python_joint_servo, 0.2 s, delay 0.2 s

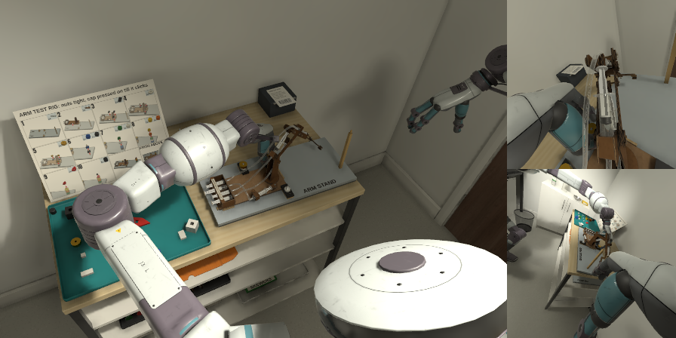R joints -22 127 52 65 149 -82 -83, 804 -450 222, 0 1 -100, 9 100 1, 119, tips 21 -14 152, 30 130 154, 6 130 155. L joints 125 41 -92 94 74 -52 43, 868 71 63, -6 -19 -98, -95 32 -1, 24, tips 21 -34 153, 33 -79 154, 9 -79 154. Torso joints 291. Base. Camera -36 240 1015, 66 -9 -75, -10 -99 4
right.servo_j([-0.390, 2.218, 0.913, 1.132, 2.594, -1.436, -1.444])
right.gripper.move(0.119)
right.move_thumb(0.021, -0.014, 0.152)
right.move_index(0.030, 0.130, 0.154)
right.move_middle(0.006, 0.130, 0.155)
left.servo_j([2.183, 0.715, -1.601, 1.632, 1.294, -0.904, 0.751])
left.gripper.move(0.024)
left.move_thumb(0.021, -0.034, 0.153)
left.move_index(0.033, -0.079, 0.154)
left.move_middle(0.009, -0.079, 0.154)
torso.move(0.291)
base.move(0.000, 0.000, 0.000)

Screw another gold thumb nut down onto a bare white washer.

right.servo_j([-0.392, 2.219, 0.914, 1.128, 2.595, -1.437, -1.447])
left.servo_j([2.117, 0.672, -1.498, 1.457, 1.689, -0.943, 0.015])
left.gripper.move(0.001)
left.move_thumb(0.025, -0.064, 0.144)
left.move_index(0.032, -0.067, 0.150)
left.move_middle(0.008, -0.067, 0.149)
